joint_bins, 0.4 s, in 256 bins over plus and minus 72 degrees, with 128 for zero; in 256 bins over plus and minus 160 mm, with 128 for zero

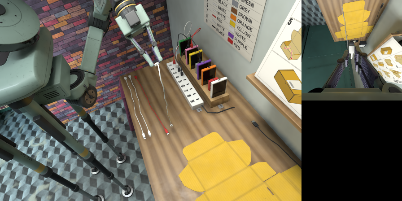R joints -51 123 45 100 43 75 -166, 566 -247 457, 18 -68 -71, 98 7 18, 15. Torso joints 596. Base. Camera 497 -696 798, 3 66 -75, 94 -28 -20

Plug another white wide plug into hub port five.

134 116 139 134 144 150 142 24 128 128 128 128
